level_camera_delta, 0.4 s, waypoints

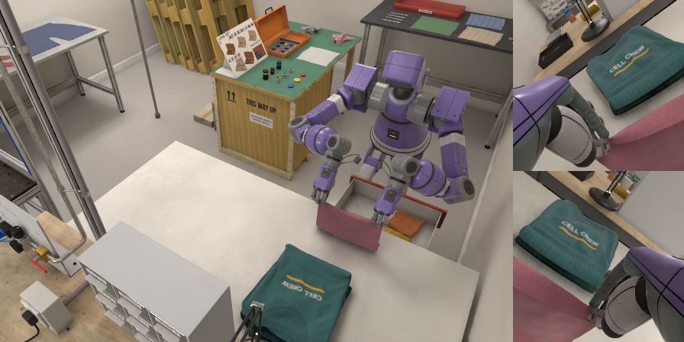R 240 1077 1033, -3 100 -4, -56 -5 -83, 0, tips 16 43 122, 20 57 124, 4 57 124, -12 55 122. L 415 1065 915, -3 100 -4, 56 5 83, 0, tips 16 -41 123, 21 -56 125, 4 -54 124, -13 -50 122. Base. Camera 2067, -1 67 75, 100 2 0

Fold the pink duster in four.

R493511490500500500500t501509497i500494498m500498499r500501500 L494510490500500500501t501489496i499509497m500502499r500499500 B500500500
